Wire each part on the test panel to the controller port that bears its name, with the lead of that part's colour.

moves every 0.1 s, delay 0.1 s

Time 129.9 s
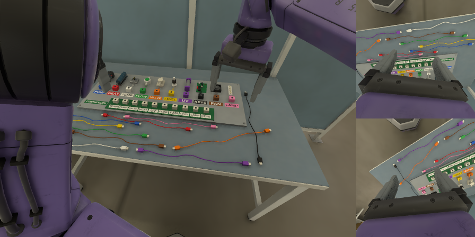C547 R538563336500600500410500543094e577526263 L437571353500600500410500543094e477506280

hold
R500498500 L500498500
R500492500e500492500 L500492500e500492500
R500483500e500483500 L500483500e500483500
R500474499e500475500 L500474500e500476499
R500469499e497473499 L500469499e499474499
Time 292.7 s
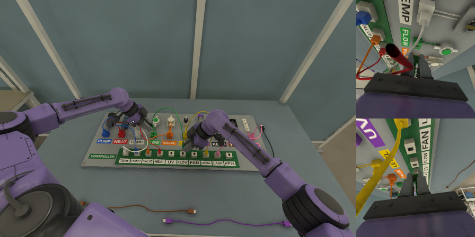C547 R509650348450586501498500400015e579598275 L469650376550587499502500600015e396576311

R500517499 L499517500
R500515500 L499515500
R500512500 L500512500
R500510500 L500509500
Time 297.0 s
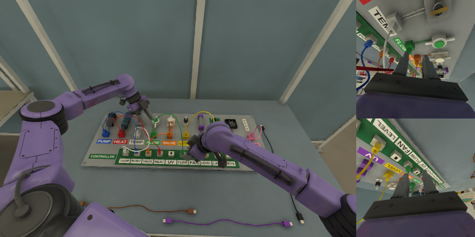C547 R511641337461589523451501413036e597595269 L466646386542587475550501587036e411578324

R497435495493491488500e482450520 L504444509505494509500
R505436492494491487500e484451515 L504444504505493511500
R518441486494490486500e494454506 L505444499505493512500e498484499
R534453478494489487500e509460496 L507448491505492512500e495479496
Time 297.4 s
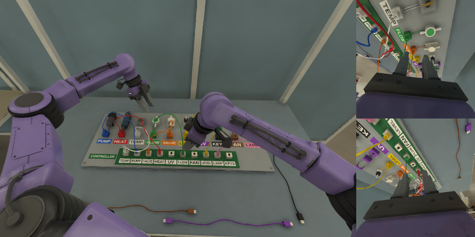C547 R512619334473595513461502408036e593578275 L467627389533593483543501590036e411571324

R546466472495489488500e522469487 L509453479505492512500
R554477468496490490500e534478478 L511461466505491511500
R557488465497491491500e538486473 L512471455504492510500
R559495465497492492500e541494468 L512481449503492509500
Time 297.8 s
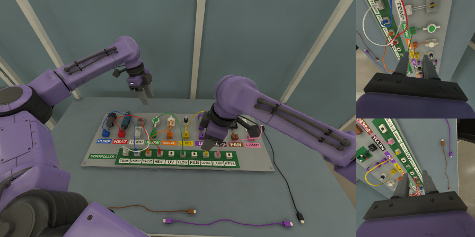C547 R528606324486599506473502404036e599566271 L470610381520598492534501594036e408564321

R559500465497493493500e541499464 L512488446501493508500
R559503466497493494500e539501461 L512494445501493507500
R559506466498493495500e537502457 L512498444500494506500
R558508465498494495500e534506455 L512501443500495505500
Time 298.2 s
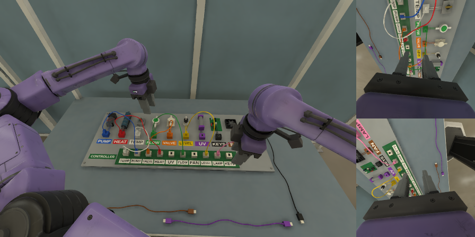C547 R550606312494600503481502402036e614565259 L475606362511599497525500597036e402562315

R558509465498494494500e531508453 L512503443500495504500
R558510465498494493500 L511505443500495504500
R559512466498494493500 L511506443499495504500
R558514466498494492500e519508449 L511508442499495504500
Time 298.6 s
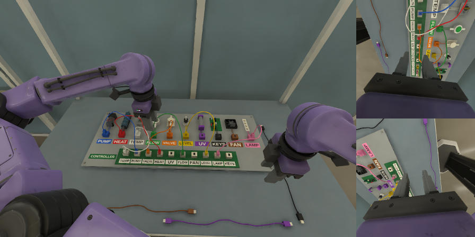C547 R571609300501600502489502401036e626567242 L479606342505600499518500598036e399562313

R558516466498494490500e516511448 L512508442499495504500
R557519466498494487500 L515509445499495505500
R555523466497494484500 L521511449500495506500
R546528471497495481500 L527514453500494507500
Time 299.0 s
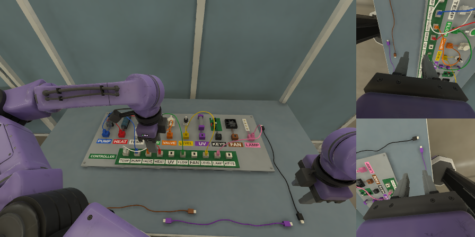C547 R591615289513599501496502400036e633570223 L484609322500600500511500599036e400560314

R533531479498497479500 L532516456500494507500e551475529
R519533488499498477500 L531519457500494508500e560476529
R507533494499499477500 L526522455500494509500e566479525
R500534498499499477500 L516528455500495511500
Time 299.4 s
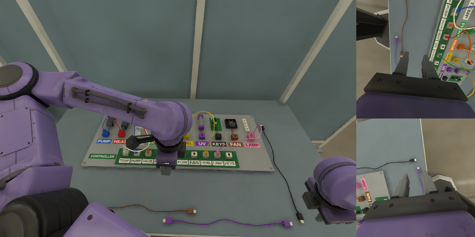C547 R602626282539592500500501400036e634573215 L495615306490599501504499600036e416551323

R497535499499500477500 L505535457499497514500
R496537499500500477500 L495540460499499515500
R496540499500500477500e484500554 L489542462499500515500e559508510
R497542500500500477500e476493563 L487543466499500514500e555517508
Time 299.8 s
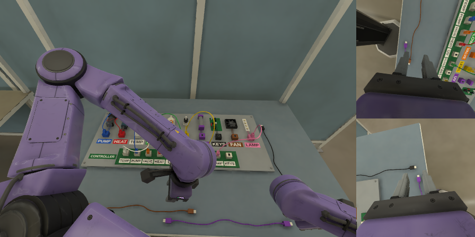C547 R602639281563577500500500400036e631576229 L497627291472596501500499600036e440546330

R498544500500500477500e465489571 L488544472499500513500e553524505
R498542500500500479500e458493568 L491542482500500511500e544525503
R499536499500500482500e457499558 L496538491500500510500e535525502
R499525499500500488500e466503539 L499528497500500507500
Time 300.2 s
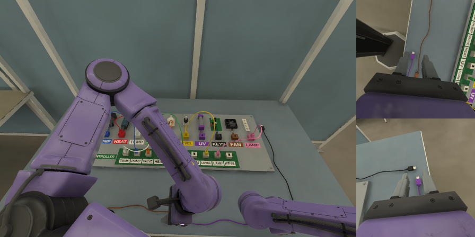C547 R601655281582557500500500400036e620574252 L493643282457590501500500600036e460553332

R499513499500500494500 L500515499
hold
hold
hold
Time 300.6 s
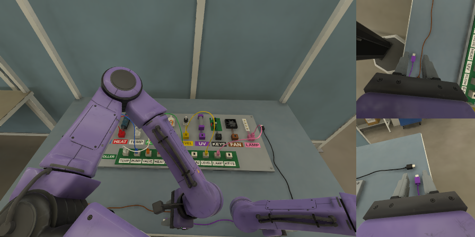C547 R601660281587549500500500400036e611575263 L493648282453588500500500600036e466558332

hold
R503508500500499500490
R505515499499498500500
R505518498499497501500
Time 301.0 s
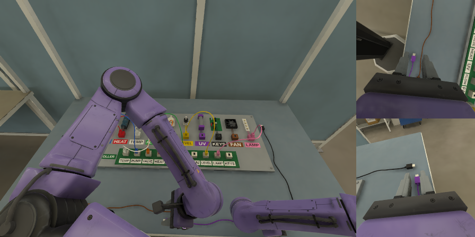C547 R601661281587550501500500400026e611575262 L493648282453588500500500600036e466558332

R504515499
R502511499
R501508500
hold
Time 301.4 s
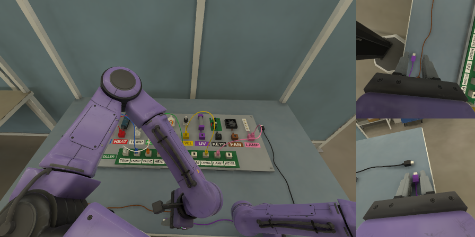C547 R603666281586550502503500400026e612579261 L493648282453588500500500600036e466558332

hold
hold
R500502500500500500474
hold
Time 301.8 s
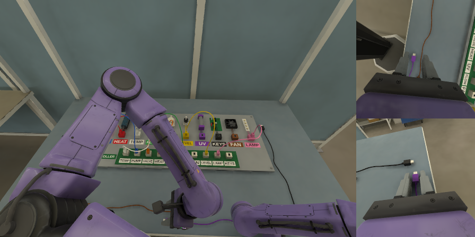C547 R603667281587550502503500400024e612580261 L493648282453588500500500600036e466558332

hold
hold
R500501499499500502500 L501500500
R497495499499500507500e513497487
R494488499499500513500e522491477 L501501500500500501500
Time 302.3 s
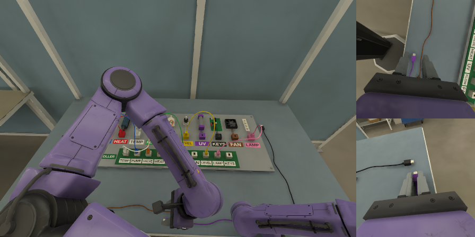C547 R603667281587550503503500400015e612580261 L493648282453588500500500600036e466558332

R492480500500500518500e528485468 L501503500500500505500
R491477500500500520500e529483463 L502507499500500511500
R491479501500500522500e527488459 L503511500500500516500
R492482501500500522500e526490456 L504514500500500519500
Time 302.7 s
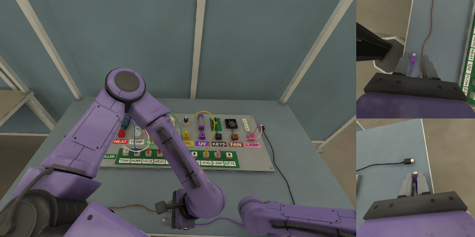C547 R600661280575566502503499400015e621576251 L493649282448585500500500600036e470559331

R493486500500500523500e522494455 L504515500500501520500
R493487500500500522500e518496457 L504514499501501520500
R494488500500500522500e515498457 L504514499501501520500
R494489500500500523500 L504514499501500519500
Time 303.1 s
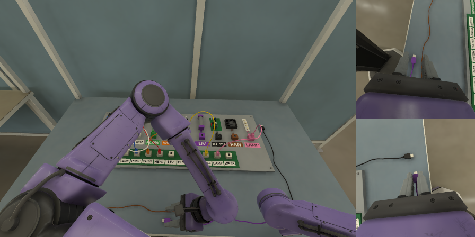C547 R597656280554584501503500400015e629573236 L494655282428570500501500600036e485565326

R494490500500500523500 L503513500500500516500
R494491500500500523500 L503510500500500513500
R494492500499500522500 L501506500500500508500
R494492500499500522500
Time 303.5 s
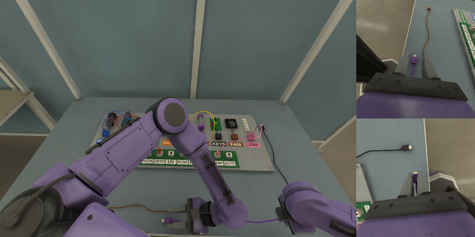C547 R595651280528596501503500400015e633572221 L496659281415553500501501600036e496571319

R495493500500500519500
R496494500500500516500
R498496500 L500500500
hold
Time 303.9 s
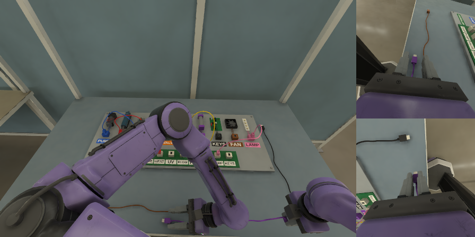C547 R593649280504600500503500400015e634572212 L496660281413550500501500600036e497573318

R500499501500500501500
R500500500
hold
hold
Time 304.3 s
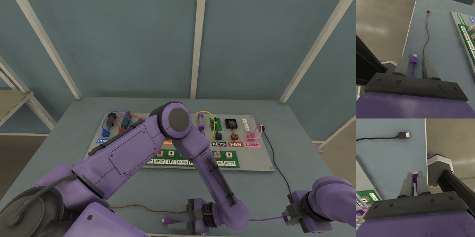C547 R593648280500600500503500400015e634572210 L496660281414550500501500600036e497572318

hold
hold
L495507500500502500490
L490514500500503500500
L489518500501503501500
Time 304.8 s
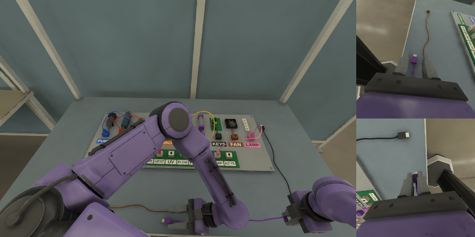C547 R593648280500600500503500400015e634572210 L496660282414550501501500600032e497573318

L492516500e499513500
L496512500500501500500e500512499
L499508500e499508500
Le498504501
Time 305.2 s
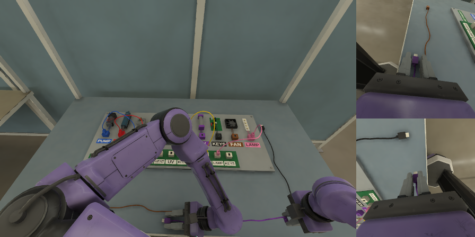C547 R593648280500600500503500400015e634572210 L493666281413549503504500600026e497578318

hold
L500501501500500499474
hold
hold
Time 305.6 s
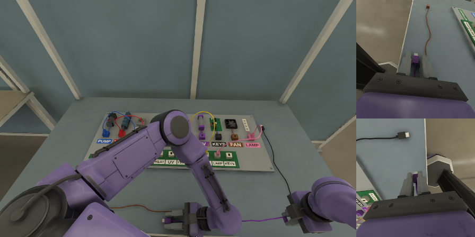C547 R593649280500600500503500400015e634572211 L493667282413550504504500600023e497579318

hold
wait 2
R499491500 L503493500500500494500
R499481500e500498496 L506484500500500488500
R500470501 L509474499499500482500
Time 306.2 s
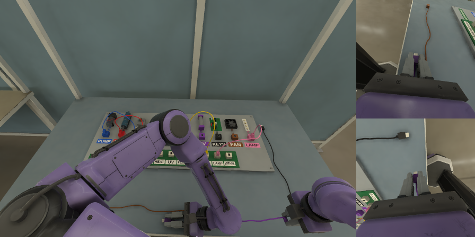C547 R593648280500600500503500400015e634572210 L493667282414551504504500600015e496578319

R500465501 L510470499499500479500
R504462505500502501500 L512468500498500478500e467466519
R508463509500503503500 L515468501498500478500e465470517
R514467515500505506500 L519468504498501478500e465474514
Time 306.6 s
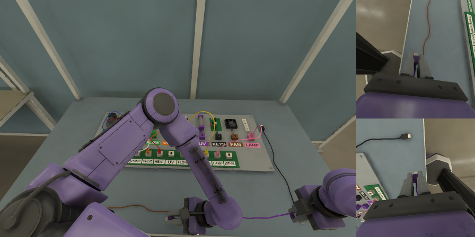C547 R593636281499600500503500400015e634569209 L497657281430571503504500600015e487566325

R518471520501505507500 L523468506497502478500e464477512
R521476523502507508500 L528468510497503478500e463481511
R522478525502507508500 L532469512496504478500e465487509
R523480526502507508500 L536470515496505479500e468492508
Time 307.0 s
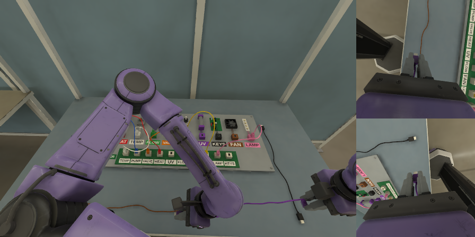C547 R599625287491600501496501400015e634567209 L504645283452588502507501600015e474557330

R524482527502508509500 L540470517496505479500e471497507
R525484528502508509500 L543470519495506479500e474502506
R525485528502508509500 L545470521495506478500e475506506
R525486528503508509500 L547471522495506479500e479509506
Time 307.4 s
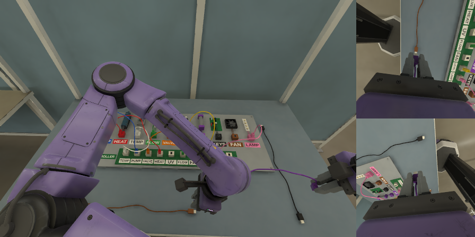C547 R607618297480598505486502401015e634565212 L519634289477597500514504599015e463555332

R525486528503508509500 L549471523495507479500e485512505
R526486528503508509500 L550472524495507479500e490514504
R526486528502509509500 L552471525495507478500e494515503
R526486528502509509500 L552472525495507478500e497518503
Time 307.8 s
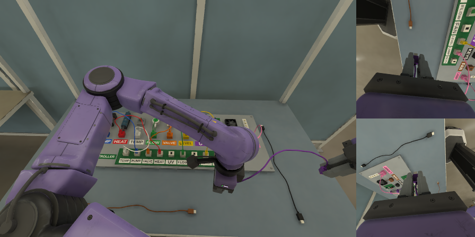C547 R617613308470595510476502403015e633564218 L536623298503600494523505597015e457559334

R525486529502508509500 L552472525495508479500e503519502
R523487527503508509500 L552472525495508479500e505521502
R521488525502507508500 L551473523495507479500e508521501
R518490520502506507500 L545476520496506481500
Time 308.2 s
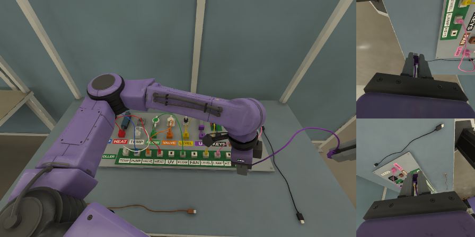C547 R626608318460590515466501406015e632564227 L555612307528595487534503594015e458565335

R515492516501505505500 L536481516497505485500
R509495510501503503500 L522488510498503491500
R504497505501502501500
hold
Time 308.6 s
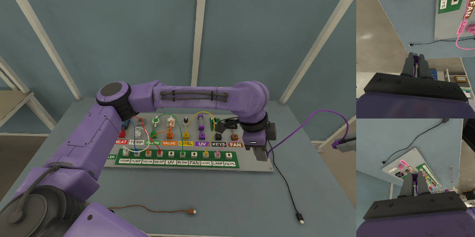C547 R631606324454587519460499408015e629564234 L568605314544587480540500592015e461570334

L500500499
hold
hold
hold
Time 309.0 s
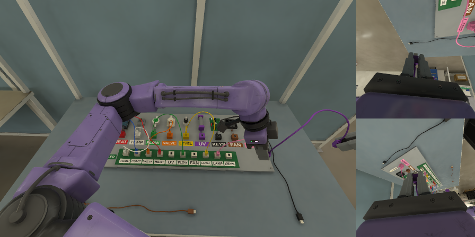C547 R631605325455587520459500409015e629564234 L569605314545587480540500592015e461571335

hold
hold
B500500506
B500500518
R499500500 B500500532
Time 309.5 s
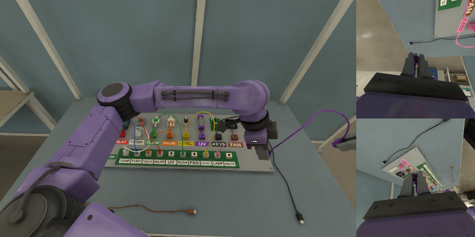C547 R631605325454587520459500409015e629564234 L569605314545587480540500592015e461570335

R497500502 B500500543
L497500502 B500500553
B500500562
B500500569
